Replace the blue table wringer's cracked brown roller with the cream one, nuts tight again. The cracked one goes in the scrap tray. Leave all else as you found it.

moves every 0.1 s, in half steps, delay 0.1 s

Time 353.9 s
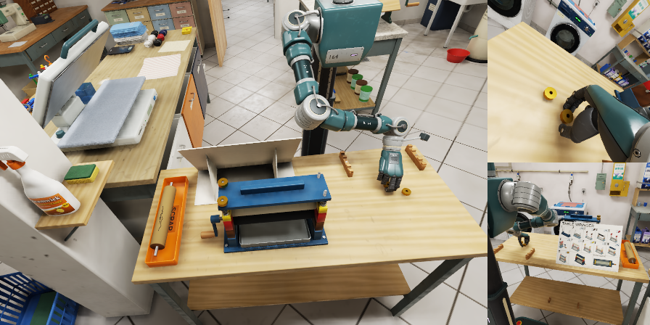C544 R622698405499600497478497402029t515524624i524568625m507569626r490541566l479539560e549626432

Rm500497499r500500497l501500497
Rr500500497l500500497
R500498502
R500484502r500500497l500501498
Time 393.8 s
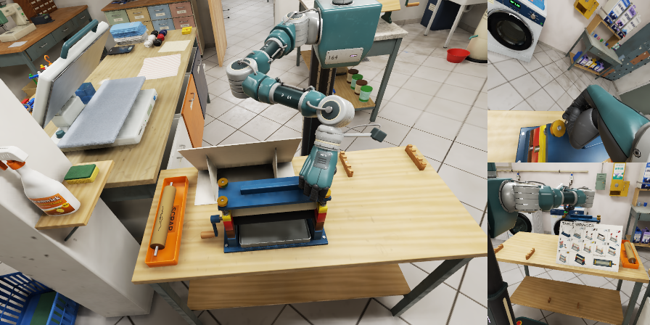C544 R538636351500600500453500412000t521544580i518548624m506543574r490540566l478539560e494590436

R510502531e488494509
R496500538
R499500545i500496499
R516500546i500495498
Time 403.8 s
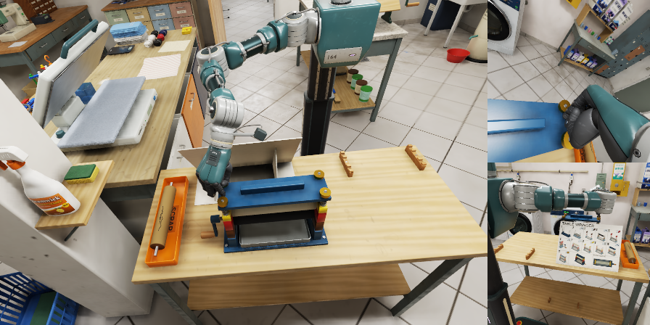C544 R474636360500600500453500412000t521544580i517547624m506543574r490540566l478539560e469589464

R511500463e521494465
R487498466e520496469
R469496480e512498481
R460498496i500502501
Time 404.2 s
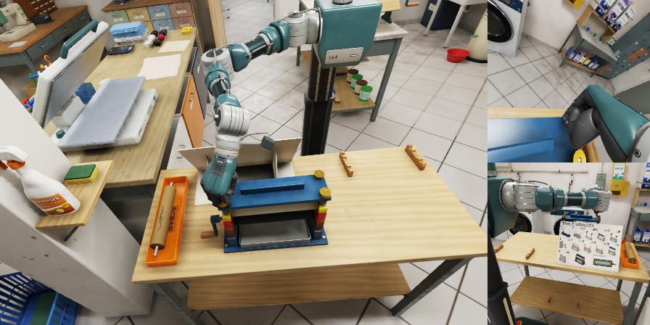C544 R477636351501600500453500411000t521544580i518544623m506543574r490540566l478539560e474588457

R461498518
R465500538
R482502553i500499500
R509504553i499497499
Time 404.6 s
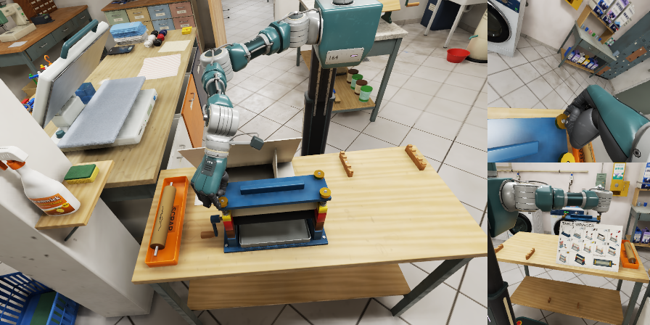C544 R470636353500600499453500412000t521544580i517555627m506543574r490540566l478539560e472588458

R536500535i500495499
R550498512i500495499
R544500485i501495498
R536500468i501495498
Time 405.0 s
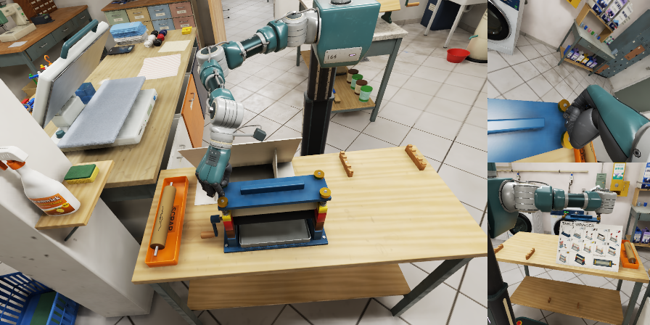C544 R474636360500600500453500412000t521544580i517548625m506543574r490540566l478539560e469589464

R512500461
R489498466i500501500
R469498480i500502501
R462496492i499504502
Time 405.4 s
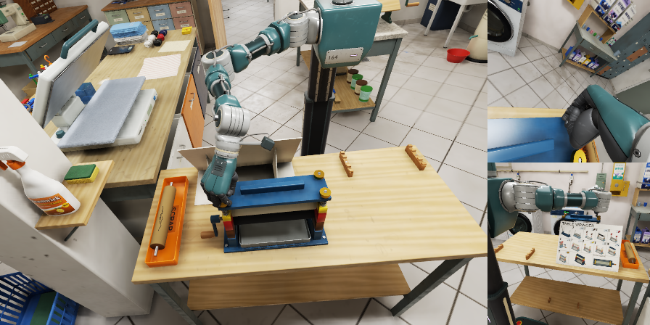C544 R477637351501600500454500411000t521544580i518543622m506543574r490540566l478539560e474589457

R458496494
R462496492
R480498494
hold
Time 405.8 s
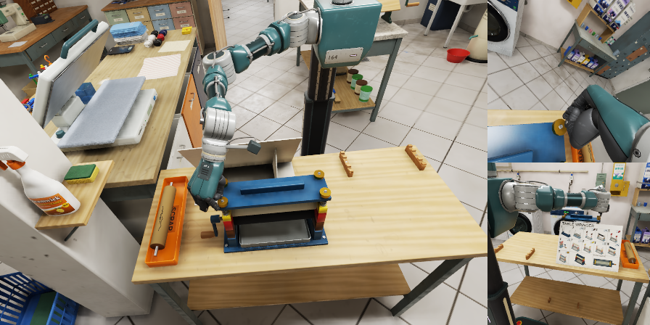C544 R468636349501600500453500412000t521544580i517548625m506543574r490540566l478539560e475589455

R506498501
R505498503500500502500
hold
R506498509
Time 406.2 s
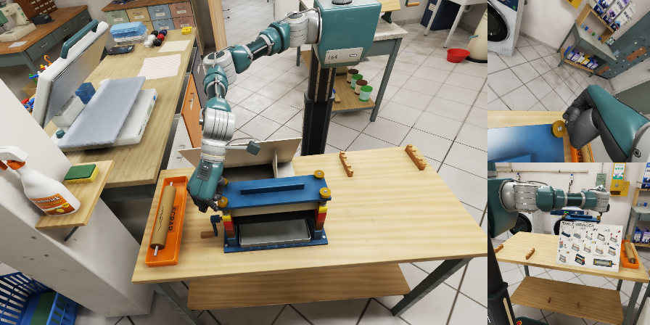C544 R469636349500600500453500412000t521544580i517548625m506543574r490540566l478539560e475589454

R518500517
R516502527e486496521
R501500535
R496500540
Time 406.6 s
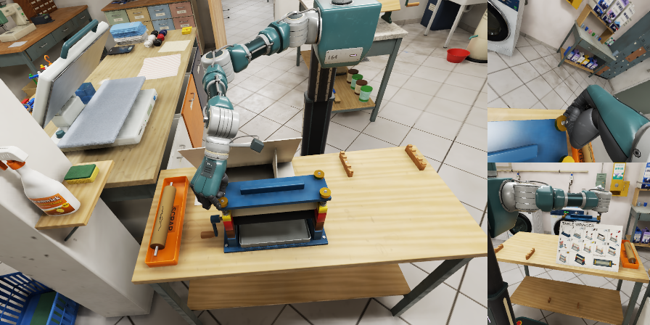C544 R471637351500600500453500412000t521544580i517550625m506543574r490540566l478539560e474589456

R505502546i501495499
R525500540
R544498524i502490497
R551498500
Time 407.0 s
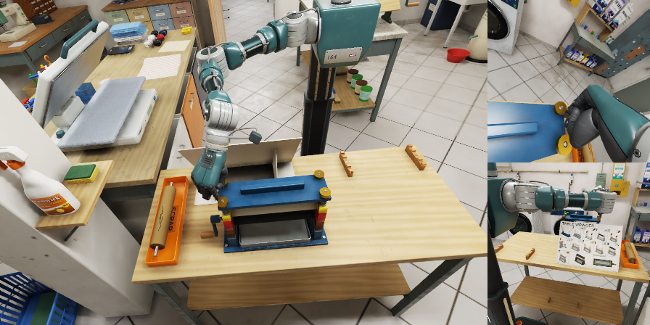C544 R471637359500600500453500412000t521544580i517550625m506543574r490540566l478539560e469589463

R544500476i501497499
R519500465i499500500
R496498462i499501500
R478496472i499502501
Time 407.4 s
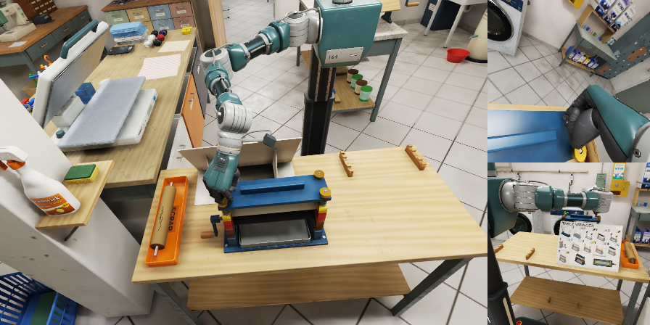C544 R478637354500600500453500412000t521544580i518545624m506543574r490540566l478539560e472589459

R467498486i500502501
R460498506i500502501
R459498527i499504501
R470500545i499503501
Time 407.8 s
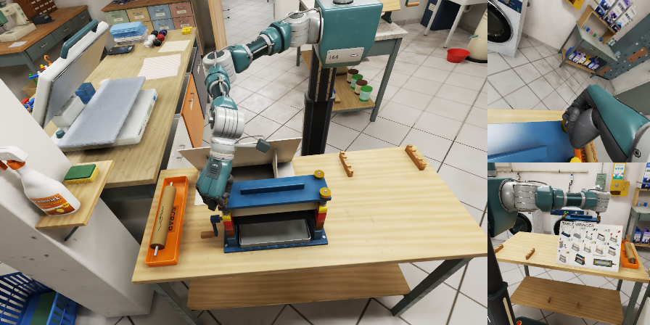C544 R473637350500600500454500411000t521544580i518549625m506543574r490540566l478539560e474590456

R493502557i499499500e475492538
R524500546
R546498523i501496499
R548500496i500497499
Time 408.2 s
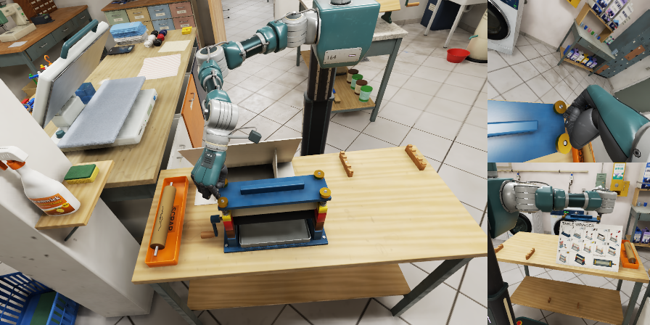C544 R471637360500600500453500412000t521544580i517550625m506543574r490540566l478539560e469588464

R542502475
R521500463
R498498462
R492496469
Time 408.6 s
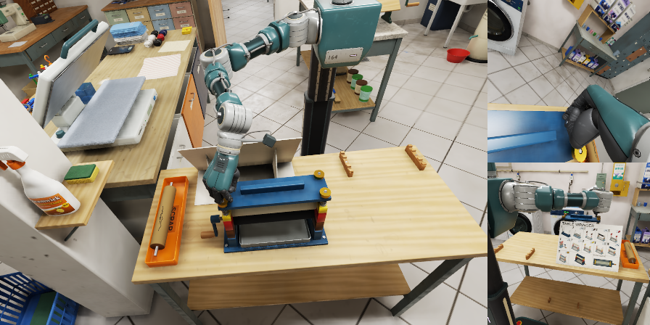C544 R478637354500600500453500412000t521544580i517547624m506543574r490540566l478539560e472589459

R503494475
R511480483i500502501
R513458493
R497448515
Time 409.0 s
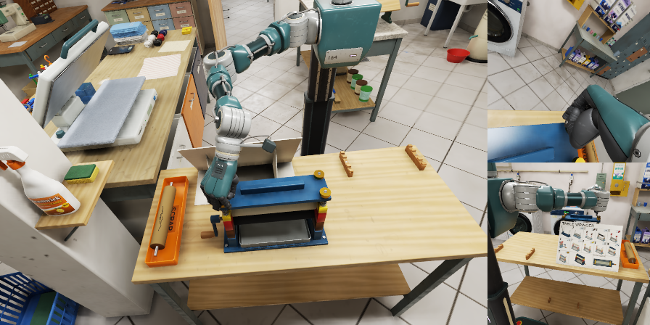C544 R478635349500600500453500412000t521544580i517548625m506543574r490540566l478539560e476589453

R480458541
R462478565
R457492576
R463510567
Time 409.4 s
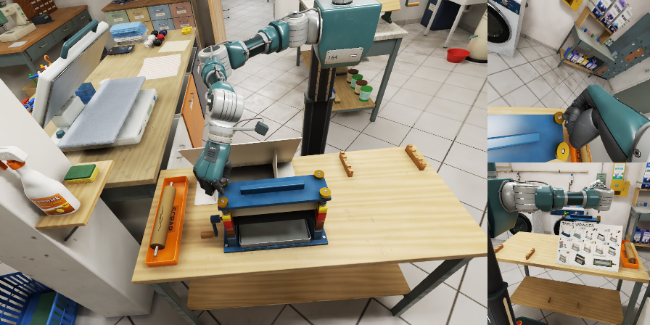C544 R473628357500600500453500412000t521544580i518547624m506543574r490540566l478539560e471586460

R476524544
R492534522e490504522
R500538508e496504511
R503532504
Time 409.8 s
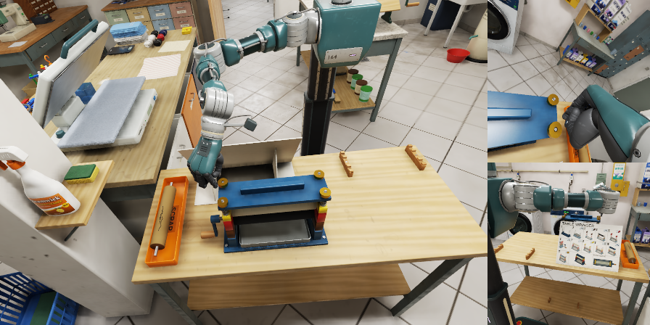C544 R468633365500600500453500412000t521544580i518547624m506543574r490540566l478539560e466587469

hold
hold
hold
R515496511
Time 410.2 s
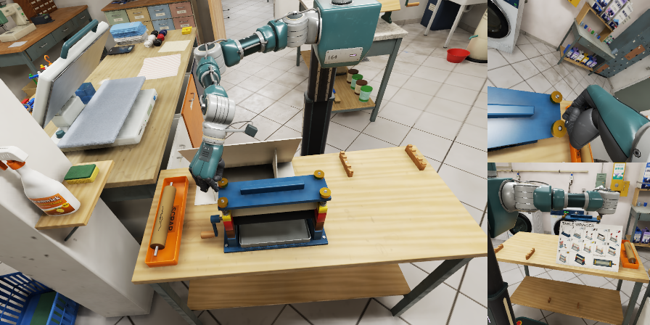C544 R468636365500600500453500412000t521544580i518547624m506543574r490540566l478539560e466588470

R521494522
R511496532
R494496538
R499500545
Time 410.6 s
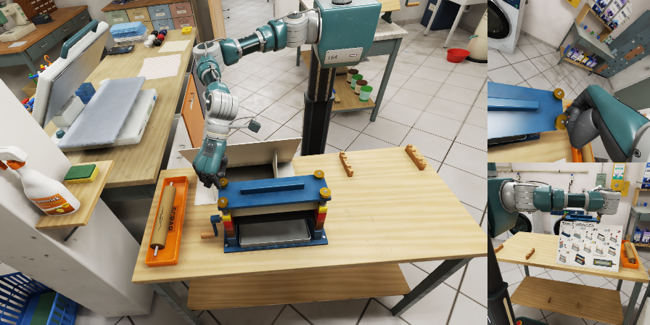C544 R470636368500600500453499412000t521544580i517553626m506543574r490540566l478539560e465587472

R516500546
R535500532
R547498511i501493498
R546500486i501494498
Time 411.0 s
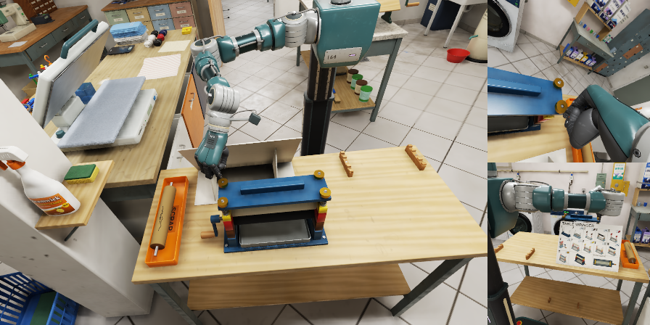C544 R471636376500600500453500412000t521544580i517549625m506543574r490540566l478539560e462587479

R534500468i500497499
R508500462i500501500
R488498464
R471496477i500502501
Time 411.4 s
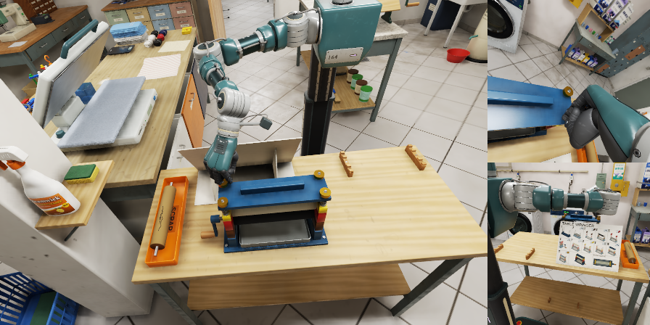C544 R477636369500600500453500412000t521544580i518544623m506543574r490540566l478539560e465588473

R460496494i499506502
R459498517
R465500538i499503501
R486502552i499500500
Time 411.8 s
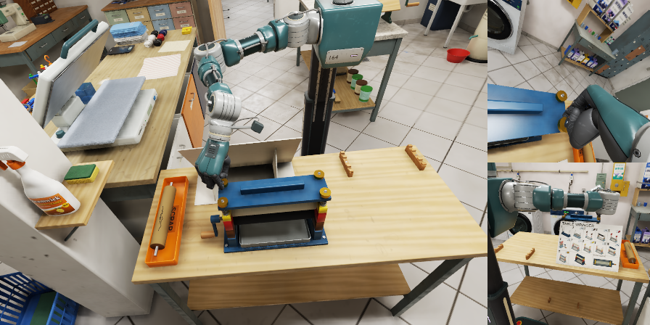C544 R471636367500600500454500411000t521544580i517552626m506543574r490540566l478539560e465588471

R512500551500500500500
R538498533
R547498511i500496499e501496496
R544500485i500495499e508500478
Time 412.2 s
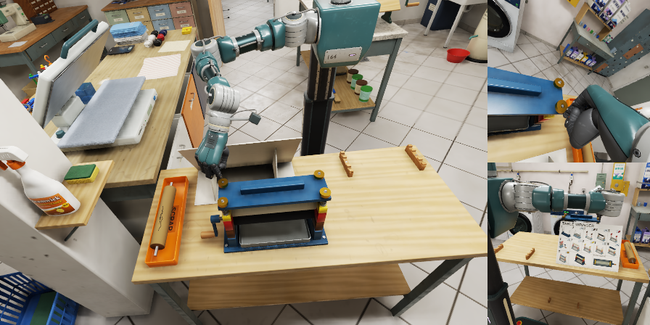C544 R471636376500600500453499412000t521544580i517551625m506543574r490540566l478539560e462587479

R534500466i500497499e511500467
R510500459
R486498464
R469498480i500502501
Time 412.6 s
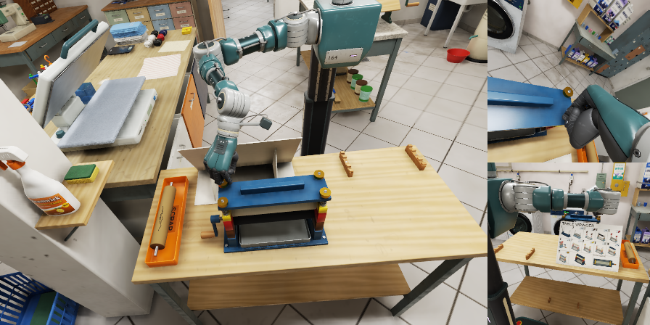C544 R477636370500600500453500412000t521544580i518546624m506543574r490540566l478539560e465587473

R461498498
R459500519i499504501
R465500538i499503501
R488502551
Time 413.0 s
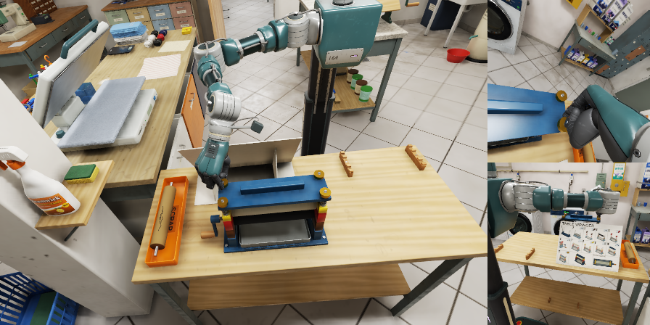C544 R471636367500600499454500411000t521544580i517551626m506543574r490540566l478539560e465587472

R514500550
R538498533i500496499
R547498511
R544500485i501495498
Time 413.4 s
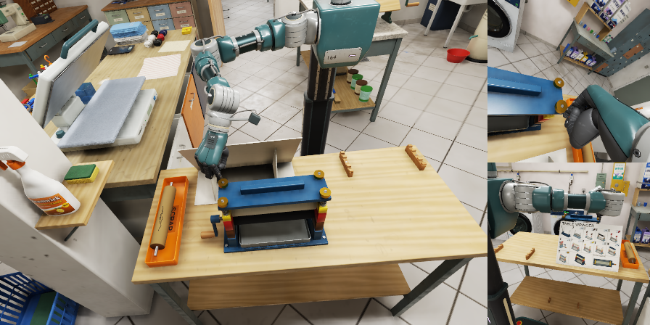C544 R471636376500600500453499412000t521544580i517550625m506543574r490540566l478539560e462587479

R534502468
R510502461i500499500
R489500466i500499500
R469498480i500499500
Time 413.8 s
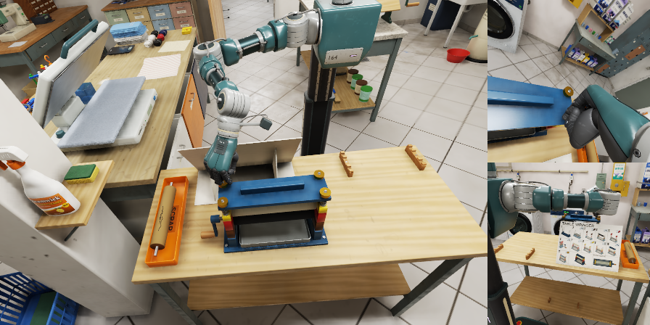C544 R477636369500600500453500412000t521544580i518545623m506543574r490540566l478539560e465588473

R460496496i499504501
R459496519
R463498538i499503501
R482502553i500501500
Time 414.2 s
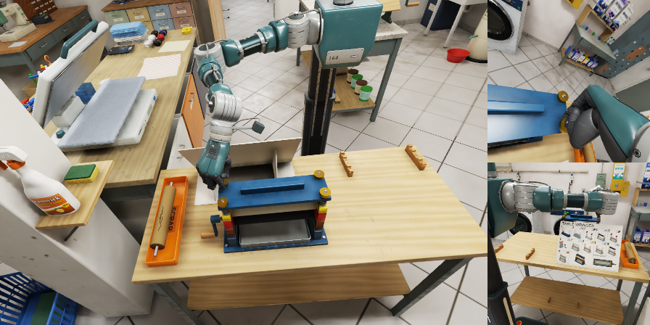C544 R471636367500600499454499411000t521544580i517551625m506543574r490540566l478539560e465588471

R511500553
R538498535
R549498510e501496496
R542502485i500502501e508498478
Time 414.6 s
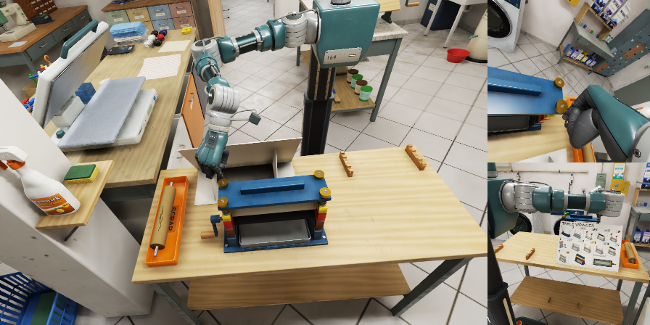C544 R471636376500600499453499412000t521544580i518546624m506543574r490540566l478539560e462588479

R526500470i500502501
R505500466
R487498466i499503501
R470496475
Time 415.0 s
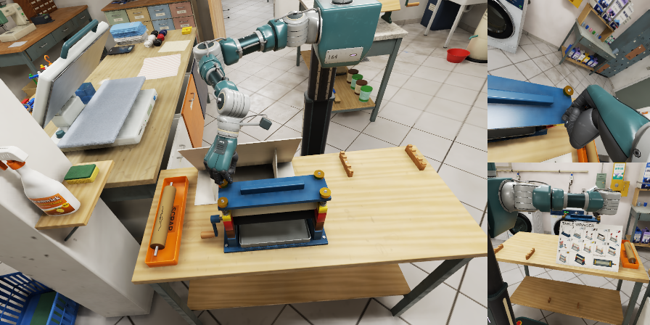C544 R477637370500600500453500411000t521544580i518544623m506543574r490540566l478539560e465588473

R458496492i499506502
R457498517i499506502
R463500540i499505501
R488500551
